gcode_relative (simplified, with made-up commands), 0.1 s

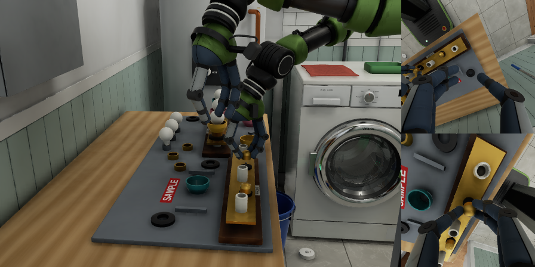R 385 38 96, 0 0 -100, -87 -49 0, 15, tips 0 -16 145, 12 15 146, -12 17 147. L 437 287 270, 0 0 -100, 57 82 0, 33, tips 0 25 145, 12 -25 147, -12 -25 147. Base. Camera 373 971 470, 12 -94 -33, -99 -13 -1

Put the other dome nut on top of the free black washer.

T1 G91 G1 X0.3 Y0.7 Z-1.9 A0.0 B0.0 C0.0 S0.3
T2 G91 G1 X0.0 Y0.0 Z0.0 A0.0 B0.0 C0.0 S33.0
